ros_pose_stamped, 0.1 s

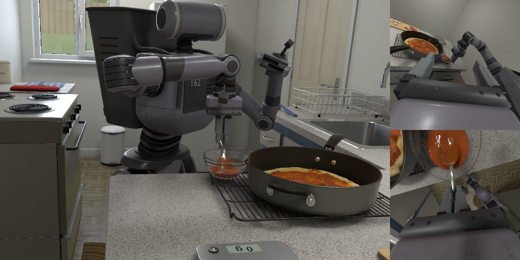R 384 -251 1011, 1 0 -100, -78 -63 -1, 10. L 370 85 1205, 27 -96 -7, -90 -27 34, 94. Camera 907 -1186 1280, -54 81 -23, 83 56 5
right_pose: {position: {x: 0.3836, y: -0.2513, z: 1.0113}, orientation: {x: -0.903, y: 0.431, z: -0.002, w: 0.004}}
right_gripper: {position: 0.0105}
left_pose: {position: {x: 0.3698, y: 0.0853, z: 1.2049}, orientation: {x: 0.651, y: -0.334, z: 0.462, w: 0.502}}
left_gripper: {position: 0.0940}

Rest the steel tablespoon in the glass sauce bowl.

right_pose: {position: {x: 0.3840, y: -0.2517, z: 1.0048}, orientation: {x: -0.902, y: 0.431, z: -0.002, w: 0.004}}
right_gripper: {position: 0.0000}
left_pose: {position: {x: 0.3700, y: 0.0854, z: 1.2047}, orientation: {x: 0.651, y: -0.334, z: 0.462, w: 0.502}}
